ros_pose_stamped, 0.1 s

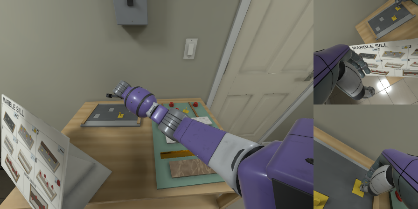R 720 -225 40, 3 -7 -100, 78 -63 7, 0, tips 15 42 124, 16 55 125, 7 45 63, -10 43 55. L 559 292 423, -37 21 -91, -79 44 42, 30, tips 15 -24 125, 23 -69 125, 6 -69 125, -10 -40 66. Base. Head -33 36. Camera 172 -48 466, 67 -44 -59, -55 -83 0
right_pose: {position: {x: 0.7205, y: -0.2252, z: 0.0399}, orientation: {x: 0.902, y: 0.430, z: 0.001, w: 0.037}}
right_gripper: {position: 0.0000}
right_thumb: {thumb_x: 0.0150, thumb_y: 0.0421, thumb_z: 0.1243}
right_index: {index_x: 0.0162, index_y: 0.0549, index_z: 0.1255}
right_middle: {middle_x: 0.0067, middle_y: 0.0446, middle_z: 0.0633}
right_ring: {ring_x: -0.0101, ring_y: 0.0432, ring_z: 0.0553}
left_pose: {position: {x: 0.5588, y: 0.2925, z: 0.4230}, orientation: {x: 0.494, y: -0.842, z: -0.187, w: 0.110}}
left_gripper: {position: 0.0298}
left_thumb: {thumb_x: 0.0152, thumb_y: -0.0244, thumb_z: 0.1246}
left_index: {index_x: 0.0234, index_y: -0.0691, index_z: 0.1249}
left_middle: {middle_x: 0.0059, middle_y: -0.0692, middle_z: 0.1252}
left_ring: {ring_x: -0.0101, ring_y: -0.0402, ring_z: 0.0658}
base: {forward: 0.0000, left: 0.0000, turn_left: 0.000}
head: {pan: -0.584, tilt: 0.633}

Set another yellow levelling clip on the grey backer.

right_pose: {position: {x: 0.7220, y: -0.2242, z: 0.0389}, orientation: {x: 0.902, y: 0.430, z: -0.011, w: 0.034}}
right_thumb: {thumb_x: 0.0167, thumb_y: 0.0529, thumb_z: 0.1204}
right_index: {index_x: 0.0181, index_y: 0.0437, index_z: 0.1214}
right_middle: {middle_x: 0.0066, middle_y: 0.0441, middle_z: 0.0634}
right_ring: {ring_x: -0.0101, ring_y: 0.0429, ring_z: 0.0556}
left_pose: {position: {x: 0.5586, y: 0.2925, z: 0.4235}, orientation: {x: 0.494, y: -0.842, z: -0.187, w: 0.110}}
left_gripper: {position: 0.0297}
left_thumb: {thumb_x: 0.0154, thumb_y: -0.0241, thumb_z: 0.1247}
left_middle: {middle_x: 0.0059, middle_y: -0.0694, middle_z: 0.1258}
left_ring: {ring_x: -0.0101, ring_y: -0.0402, ring_z: 0.0659}
base: {forward: -0.0001, left: 0.0002, turn_left: 0.000}
head: {pan: -0.582, tilt: 0.633}
